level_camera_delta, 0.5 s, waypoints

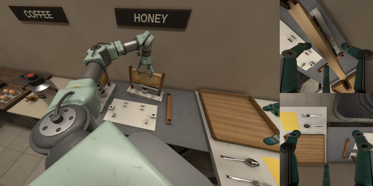R 435 278 103, 0 100 0, -75 0 66, 142, tips 0 -82 147, 71 41 147, -71 41 147. L 47 424 614, 3 99 11, 37 -11 92, 90, tips 0 53 147, 46 -27 147, -46 -26 147. Base. Head 41 47. Camera 676, 0 73 68, 100 0 0

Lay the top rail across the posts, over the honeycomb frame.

R500500500500500500500 L521459421498531501499t500500500i500500500m500500500 B500500500
